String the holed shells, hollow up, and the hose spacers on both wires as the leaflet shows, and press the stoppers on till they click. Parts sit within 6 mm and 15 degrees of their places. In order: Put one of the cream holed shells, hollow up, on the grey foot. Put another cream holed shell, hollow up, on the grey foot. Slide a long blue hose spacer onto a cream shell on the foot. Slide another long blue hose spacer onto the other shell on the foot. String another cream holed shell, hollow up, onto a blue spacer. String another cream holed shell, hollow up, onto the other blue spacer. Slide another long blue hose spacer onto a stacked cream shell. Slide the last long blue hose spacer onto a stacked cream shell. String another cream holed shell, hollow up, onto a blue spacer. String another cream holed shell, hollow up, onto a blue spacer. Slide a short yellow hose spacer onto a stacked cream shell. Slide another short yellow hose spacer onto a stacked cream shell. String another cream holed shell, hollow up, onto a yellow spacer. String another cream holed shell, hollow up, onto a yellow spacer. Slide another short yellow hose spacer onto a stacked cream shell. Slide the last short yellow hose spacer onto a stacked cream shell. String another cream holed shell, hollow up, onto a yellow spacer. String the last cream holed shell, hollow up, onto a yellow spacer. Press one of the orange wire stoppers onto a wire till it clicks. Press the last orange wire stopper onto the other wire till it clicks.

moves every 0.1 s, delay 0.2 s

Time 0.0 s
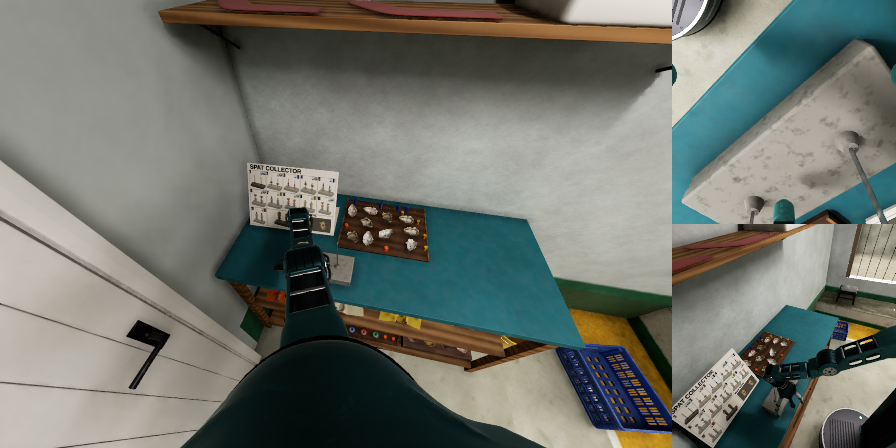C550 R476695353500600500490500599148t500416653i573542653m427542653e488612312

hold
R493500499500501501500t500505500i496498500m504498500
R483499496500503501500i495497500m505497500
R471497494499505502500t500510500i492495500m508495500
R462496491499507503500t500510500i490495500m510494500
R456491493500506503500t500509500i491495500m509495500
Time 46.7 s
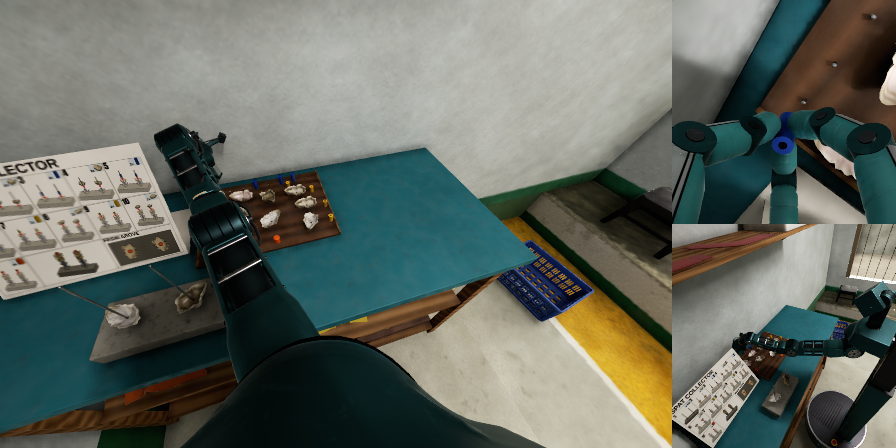C550 R401616394482595526532531410008t500488651i511506652m489506652e455579311

R501494499e499496500
R500489500e500488500
R500485500e499483501
R500482500e500481500
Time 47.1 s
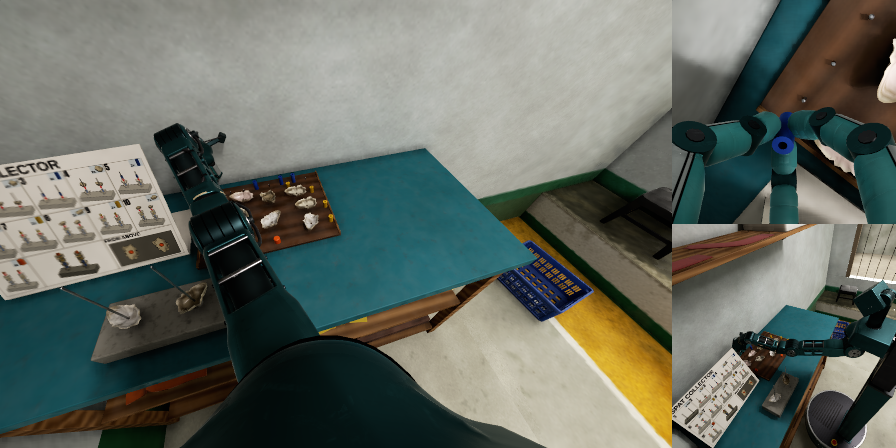C550 R401616394482595526532530410008t500488651i511506652m489506652e455580311

R500478500e500478500
R500474500e500475500
R500471500e499474501
R500475500e500477500
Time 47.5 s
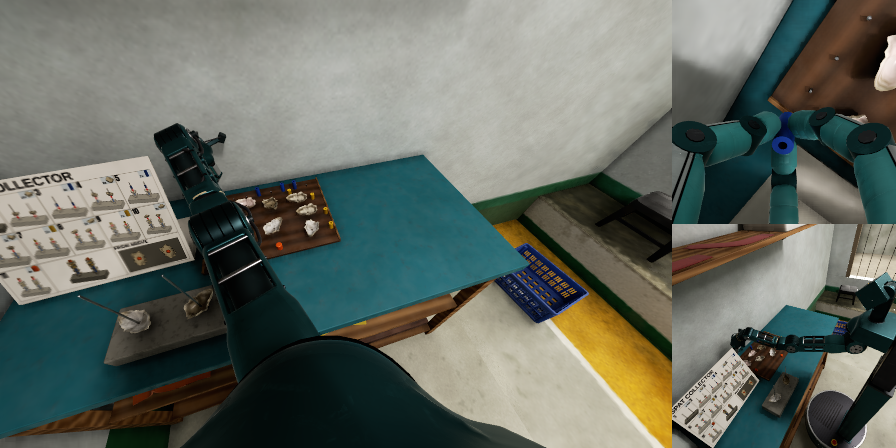C550 R401616394482595526532530410008t500488651i511506652m489506652e455579311

R500478500e500478500
R500479500e500478500
R500478500e500478500
R500478500e500478500
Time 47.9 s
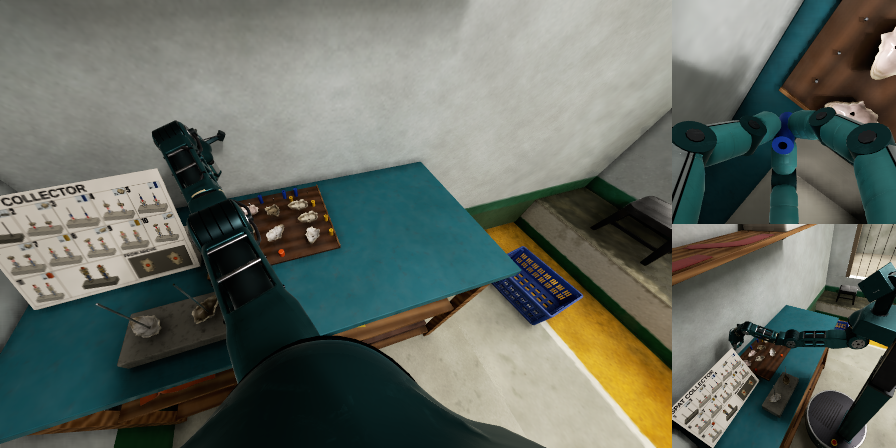C550 R401614394482595526532530410008t500488651i511506652m489506652e455579311

R500477500e500478500
R500478500i479489486m520490487e500479500
R500480500i479489486m520490487e500480500
R500481500i479490486m520490487e500481500
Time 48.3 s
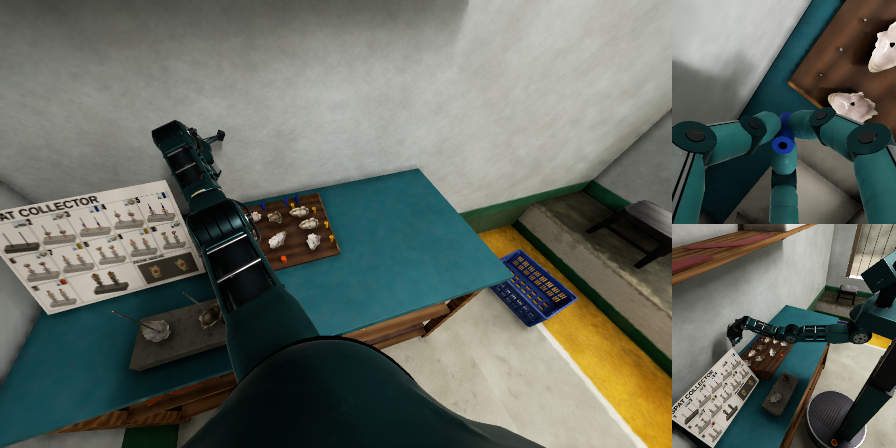C550 R401614394482595526532530410008t500488651i511506652m489506652e455579311

R500481500i479490486m520490487e500481500
R500481500i479490486m520490487e500481500
R500481500i479490486m520490487e500481500
R501482500i479490486m520490487e500482500
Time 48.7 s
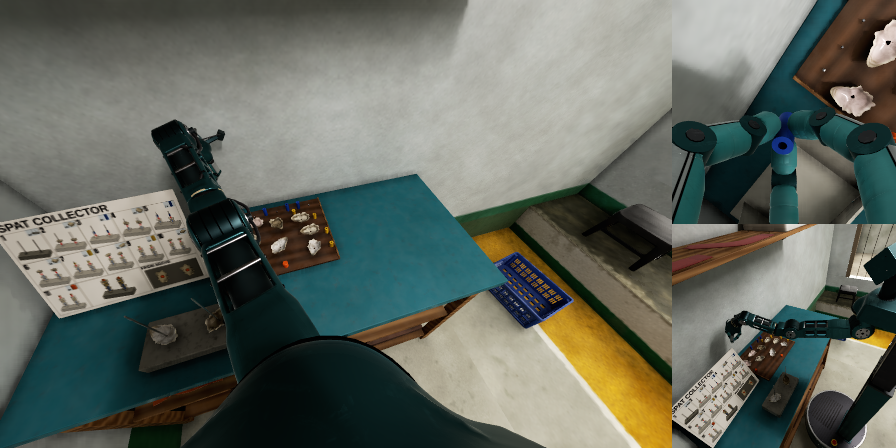C550 R401614394482595526532530410008t500488651i510506652m489506652e455579311

R501480500i479490486m520490487e500480500
R500479500i479490486m520490487e500479500
R500480500i479490486m520490487e500480500
R500481499i479490486m520490487e500481500
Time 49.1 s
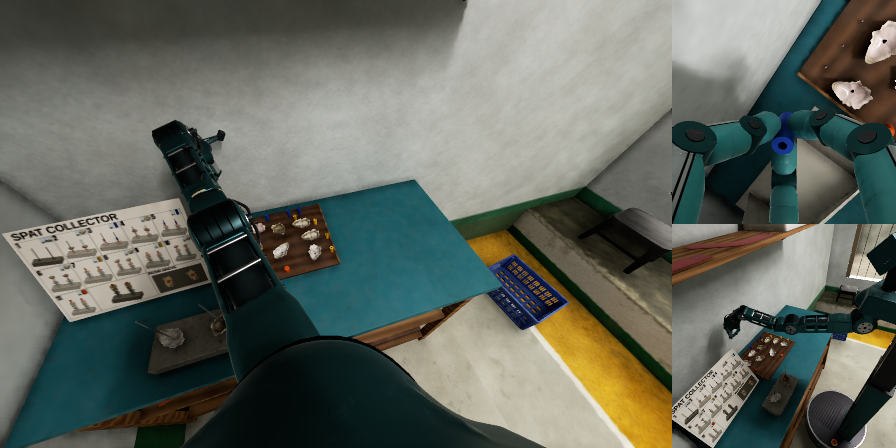C550 R401614394482595526532530410008t500488651i510506652m489506652e455578311

R500479500i479490486m521490487e500479500
R500479500i479490486m521490487e500479500
R500479500i479490486m521490487e500479500
R500480500i479490486m521490487e500480500
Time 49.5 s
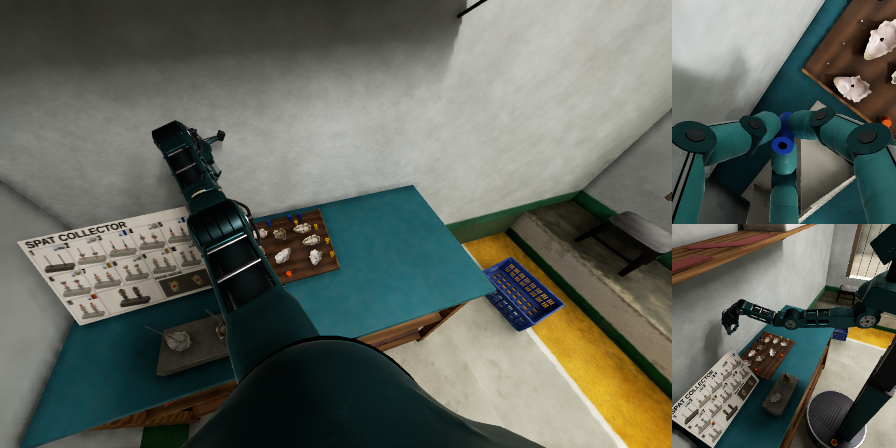C550 R401614394482595526532530410008t500488651i510506652m489506652e455578311

R500481500i479490486m521490487e500481500
R500482500i479490486m521490487e500481500
R500484500i479490486m521490487e500482500
R500488500i479490486m521490487e500486499
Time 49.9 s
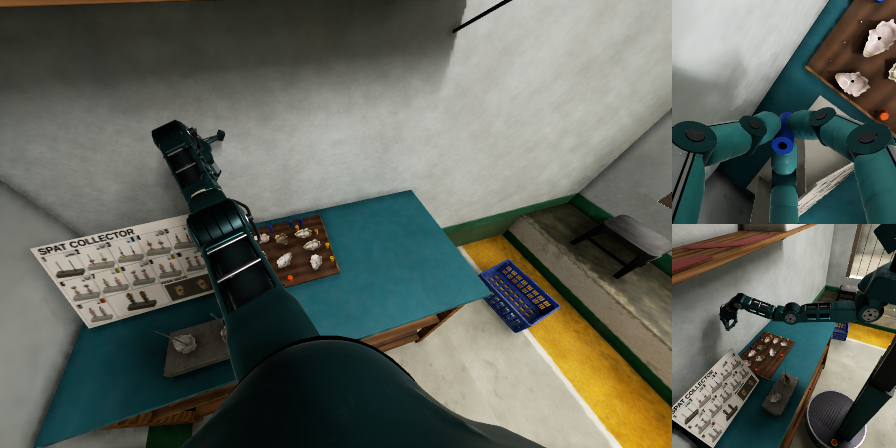C550 R401614394482595526532530410008t500488651i510506652m489506652e455579311

R501493500i479490486m521490487e500491500
R501497500i479490486m521490486
R500499500i479490486m521490486
Ri479490486m521490487
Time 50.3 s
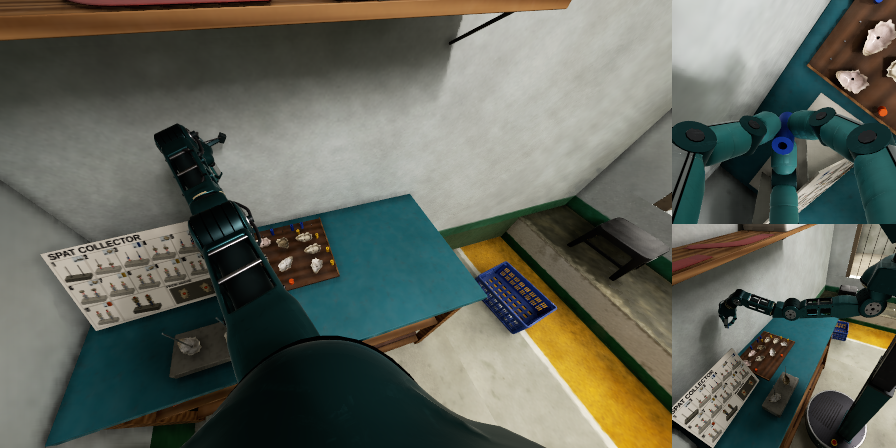C550 R401616394482595526532530410008t500488651i510506652m489506652e455579311

Ri479490486m521490487
Ri479491486m521490487
R501499498i479491486m521490487
R503498488499501500500i479491486m521490486
R506498476498501500500i479491486m521490486
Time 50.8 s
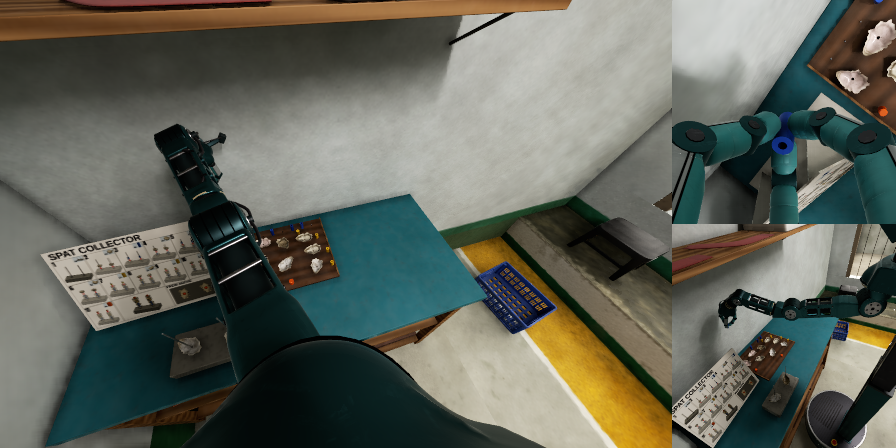C550 R401616394482595526532530410008t500488651i510506652m489506652e455579311

R509500463498501499500i479491486m521490486
R512504454497501499500i479491486m521490486
R513509449496500498500i479491487m521490487
R513511447496500498500i479491487m521490487
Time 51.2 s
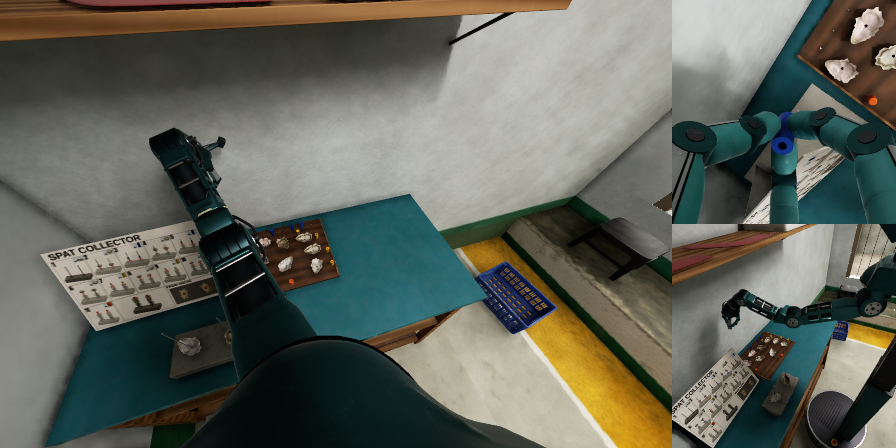C550 R403616385483595525531529410008t500488651i510506652m489506652e455593307

R514513447496501498500i479491487m521490487
R514515448496501498500t500512493i479491486m521490486
R513516448496500498500i479491486m521490486
R513516448495499497500i479491487m521490487
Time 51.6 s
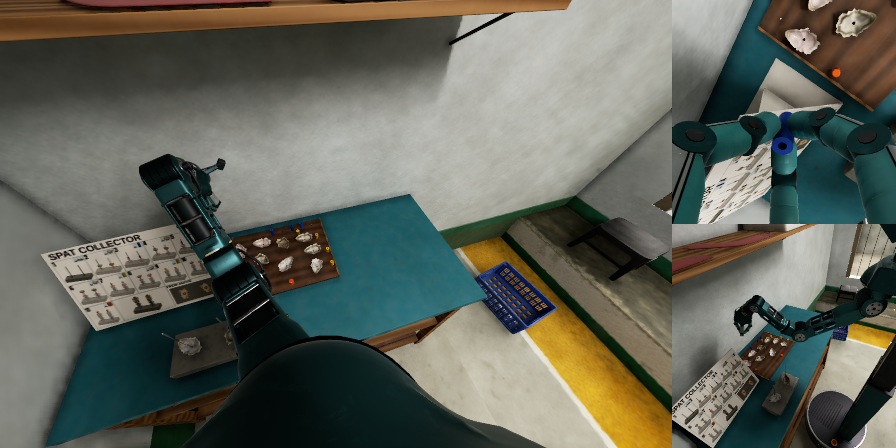C550 R409620363484597521531525408007t500488651i510506652m489506652e457611296

R513516448495499497500i479491487m521491487
R513517448496499497500i479491487m521490487
R513518448497499497500t500512494i479491487m521490487
R513517449497498497500i479492487m521490487
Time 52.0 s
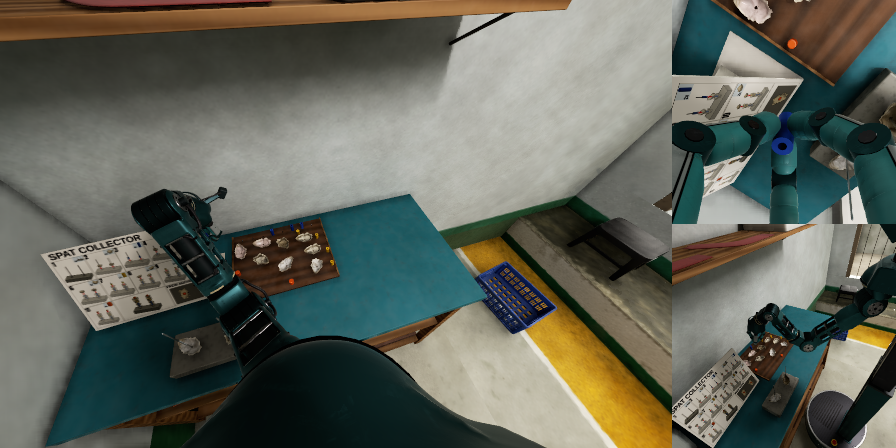C550 R415627340487598516532519407007t500488651i510506652m489506652e460624285

R513517449496498498500i479492487m521490487
R513517450496497498500i479492487m521490487
R512516455497497497500i479492487m521490487
R510514461497497497500i479492487m521490487
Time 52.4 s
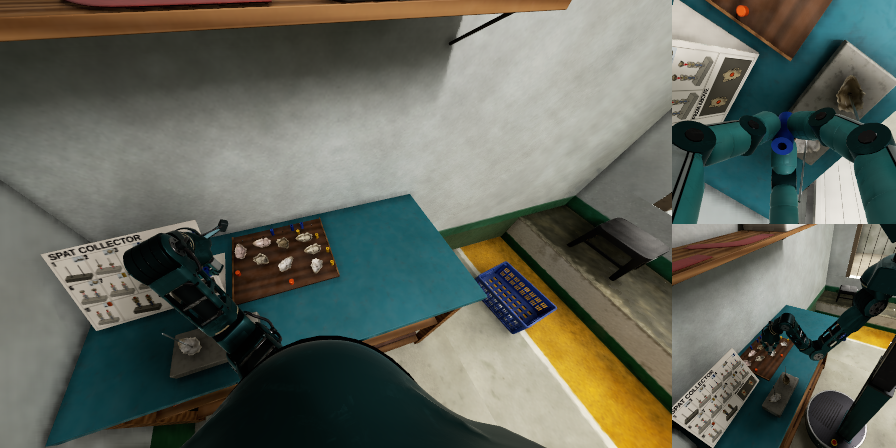C550 R421634318489599512535515407008t500488651i510506652m489506652e464634272

R508511468498497498500i479492487m521490487
R506509475498497498500i479492487m521490487
R504506485i479492487m521490486
Ri479492487m521490486
